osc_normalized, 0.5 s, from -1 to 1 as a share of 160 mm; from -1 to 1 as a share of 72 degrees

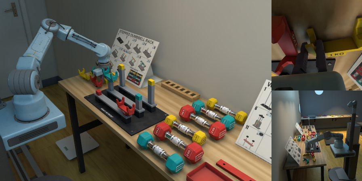R 566 136 26, 0 -1 -100, 99 14 -1, 18. Base. Camera -183 -1172 745, 53 70 -47, 79 -61 -2

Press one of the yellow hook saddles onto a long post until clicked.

[0.000, 0.000, 0.000, 0.000, 0.000, 0.000, 1.00, 0.000, 0.000, 0.000]
